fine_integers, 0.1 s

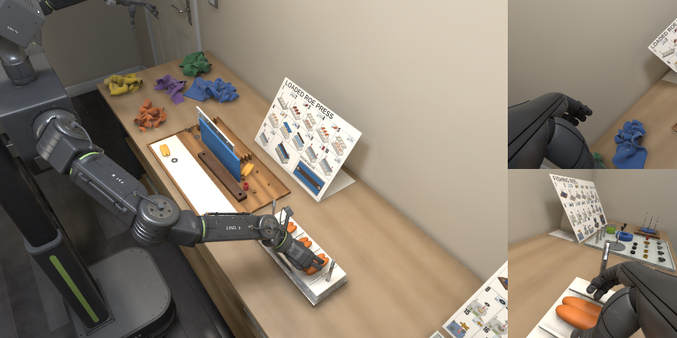R 550 -655 108, 56 5 -82, 11 -99 2, 47, tips 12 9 104, 20 69 105, 5 69 105, -8 35 51, -18 33 47. L 511 345 453, 20 -2 -98, -98 9 -20, 81, tips 13 10 103, 18 -89 104, 3 -90 105, -11 -90 102, -24 -88 86. Base. Camera 72 -1055 1082, 39 58 -71, 83 -55 0
54986,-65482,10821,-29796,-1758,-9241,4696,1213,949,10425,2015,6901,10514,543,6909,10534,-812,3479,5148,-1795,3342,4651,51129,34460,45251,-20172,22233,-2237,8060,1264,1035,10330,1774,-8905,10425,333,-8954,10524,-1054,-9010,10210,-2367,-8788,8574,0,0,0

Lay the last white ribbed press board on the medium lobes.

57863,-58725,12991,-29204,-5292,-7337,4774,1225,938,10424,2013,6930,10514,540,6930,10533,-811,3476,5351,-1744,3320,4799,51174,34494,45227,-20184,22241,-2250,8060,1263,1034,10330,1773,-8905,10425,333,-8954,10524,-1054,-9010,10210,-2367,-8788,8574,-21,-3,1
